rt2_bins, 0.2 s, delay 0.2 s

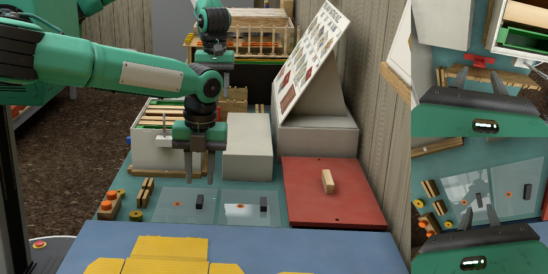R 557 -379 851, -1 1 -100, 100 -1 -1, 34. L 557 97 900, 0 0 -100, -100 0 0, 55. Base. Camera 652 -1400 1344, -8 93 -36, 100 8 0

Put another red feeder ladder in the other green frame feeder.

0 128 128 128 128 128 128 177 128 129 111 128 128 128 127 128 128 128
